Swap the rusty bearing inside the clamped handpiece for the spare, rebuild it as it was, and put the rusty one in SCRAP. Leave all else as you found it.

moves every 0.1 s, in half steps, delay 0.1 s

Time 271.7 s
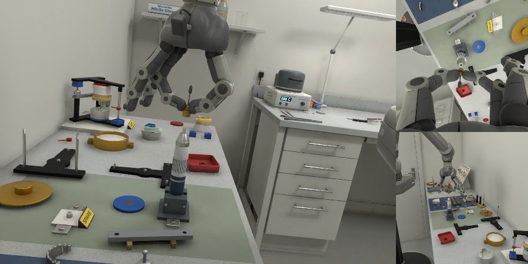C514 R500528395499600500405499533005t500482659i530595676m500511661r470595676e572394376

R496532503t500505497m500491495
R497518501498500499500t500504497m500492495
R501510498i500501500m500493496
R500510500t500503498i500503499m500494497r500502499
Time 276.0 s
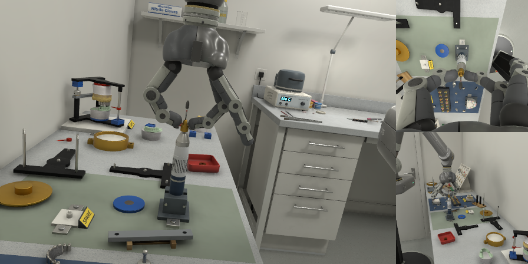C514 R501537395500600501600500507013t500479658i530610668m500514660r470610668e563396367

R497506501503390495500i500511492m500505500r500511492
R497508501503388495500t500501500i500507494m500501500r500506495
R499506502502392496500i500504496m500499500
R499500502501396498500i500503497r500504496
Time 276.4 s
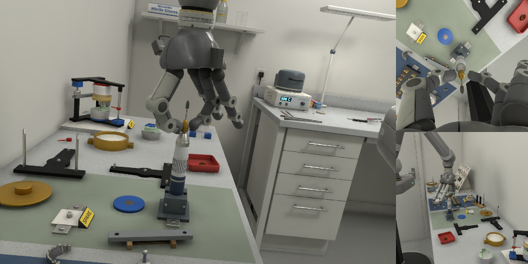C514 R500538395503600504564495577022t500477658i530622660m500522660r470620661e562397371

R500498500500396500500i500505496m500499500
R498500499500396500500i500503497r500502498
R497500501500400500500i500504496
R500500500500400500500i500502498r500503497
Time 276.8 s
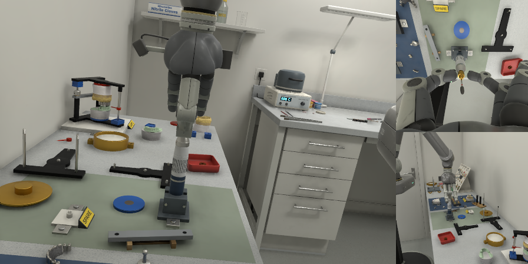C514 R500538396500600505489495599021t500477658i530623658m500521660r470621661e564396373

R500500500500402500500r500505496e516500525
R498500499500402500500
R498500499498402499500r500504496
R499500497498402499500r500501499
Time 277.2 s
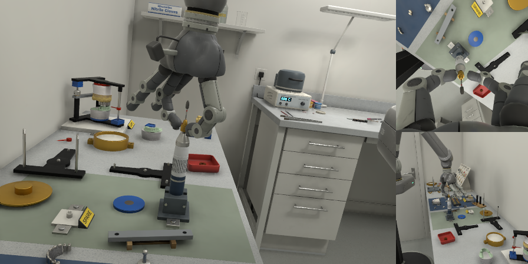C514 R500538395496600504423494564021t500477658i530625656m500521660r470624658e567396378

R501500498500402500500
R500500500500402500500
R500500500498402499500
R500500500498400499500e515512540
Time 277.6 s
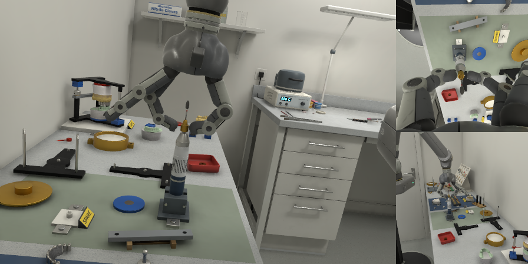C514 R500538395495600500400495494021t500477658i530625656m500521660r470625657e570397383

R501500498500398500500
R501500498500398500500
R501500498500398500500
R503500499500396500500
